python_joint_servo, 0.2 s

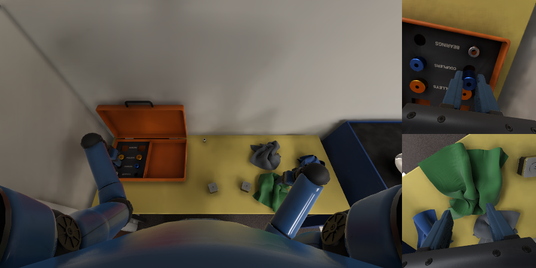R joints 38 -14 124 3 -102 -21, 316 -387 132, 14 -4 -99, 29 96 0, 58. L joints 33 12 85 0 -97 -33, 442 447 69, 0 0 -100, 0 100 0, 24. Torso joints 775. Base. Head 0 57. Camera 100 0 887, 54 0 -84, 0 -100 0
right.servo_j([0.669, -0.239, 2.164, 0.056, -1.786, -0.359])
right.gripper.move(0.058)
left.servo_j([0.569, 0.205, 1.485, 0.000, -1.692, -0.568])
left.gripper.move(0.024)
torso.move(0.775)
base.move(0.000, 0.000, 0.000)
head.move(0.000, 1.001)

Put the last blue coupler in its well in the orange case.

left.servo_j([0.569, 0.204, 1.466, 0.000, -1.669, -0.568])
left.gripper.move(0.019)
